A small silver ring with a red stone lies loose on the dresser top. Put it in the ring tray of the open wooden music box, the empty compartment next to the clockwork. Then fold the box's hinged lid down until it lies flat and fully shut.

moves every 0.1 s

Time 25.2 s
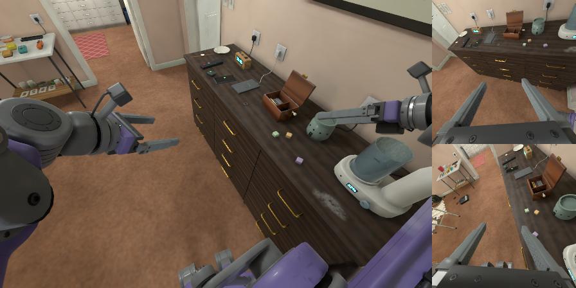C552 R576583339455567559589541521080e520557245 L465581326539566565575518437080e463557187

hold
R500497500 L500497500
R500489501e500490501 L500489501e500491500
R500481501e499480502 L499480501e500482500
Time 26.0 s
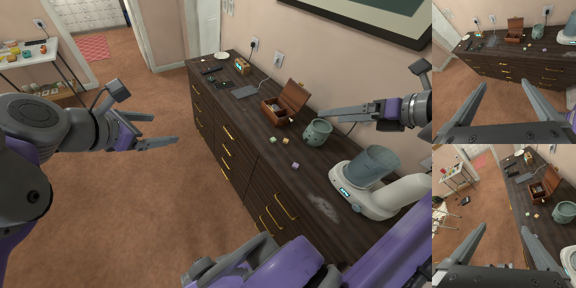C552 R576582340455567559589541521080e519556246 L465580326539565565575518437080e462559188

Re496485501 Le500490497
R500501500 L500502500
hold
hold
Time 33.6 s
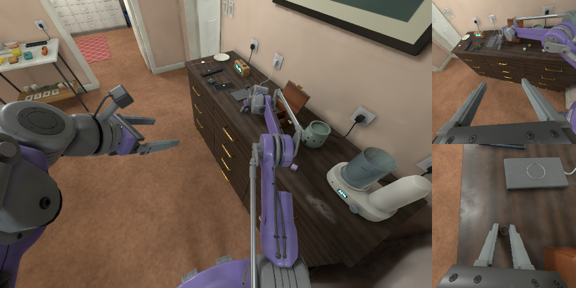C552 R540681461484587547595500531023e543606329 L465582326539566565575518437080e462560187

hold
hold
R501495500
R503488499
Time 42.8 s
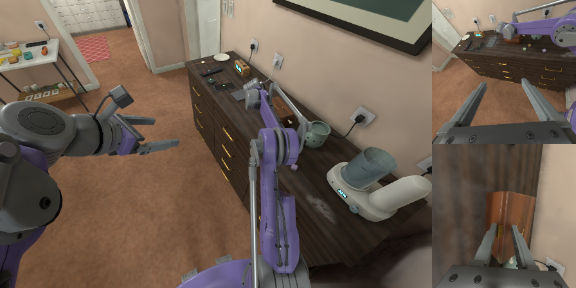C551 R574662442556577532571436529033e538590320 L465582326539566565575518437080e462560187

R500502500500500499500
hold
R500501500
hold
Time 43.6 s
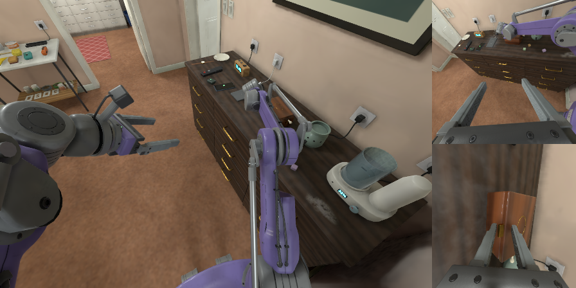C552 R573661441556577532571436529032e537589320 L465582326539566565575518437080e462560187

R491486494498500505514
R490478490497500508500
R491472487496500511538
R494470485495500513500
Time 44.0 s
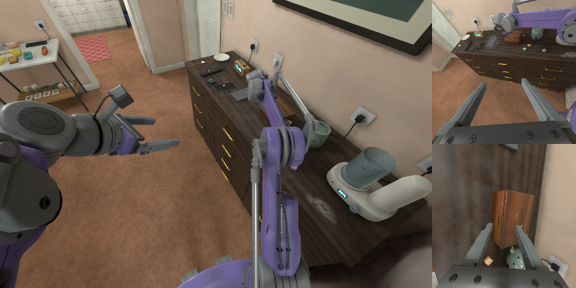C551 R569651436545585528579448532058e538585316 L465582326539566565575518437080e462560187

R496471484495500512529
R498478487496500509500
R498486492498500505500
R499494496499500502500
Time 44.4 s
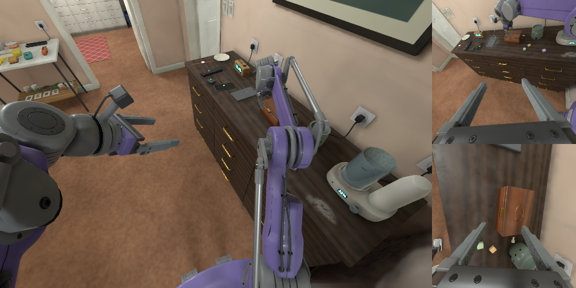C551 R568643432535591524584459534080e540581313 L465582326539566565575518437080e462560187

hold
hold
hold
hold
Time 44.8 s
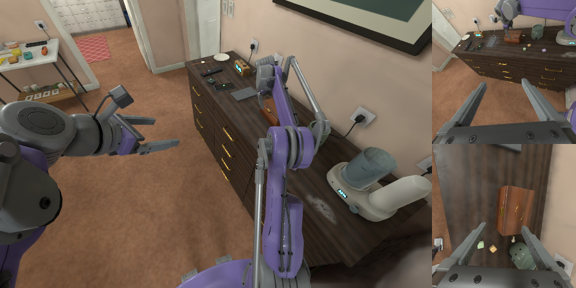C552 R568643431535591523585459534080e540581313 L465582326539566565575518437080e462560187

hold
hold
hold
hold
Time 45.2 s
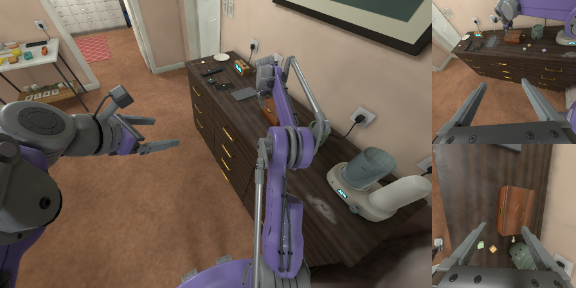C552 R568643431535591523584459534080e540581313 L465582326539566565575518437080e462560187

hold
hold
hold
hold
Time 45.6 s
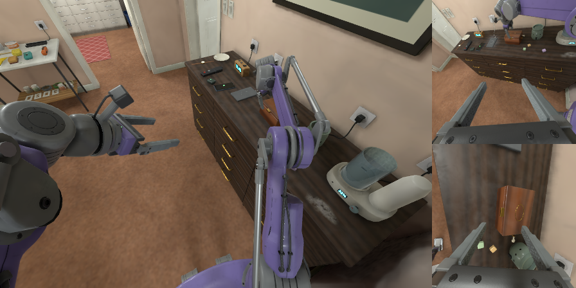C552 R568643431535591523584459534080e540581313 L465582326539566565575518437080e462560187

hold
hold
hold
hold
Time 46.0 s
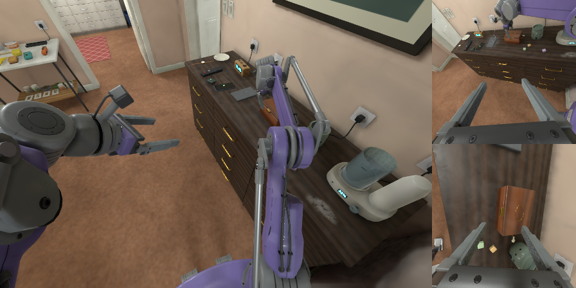C552 R568643431535591523584459534080e540581313 L465582326539566565575518437080e462560187

done
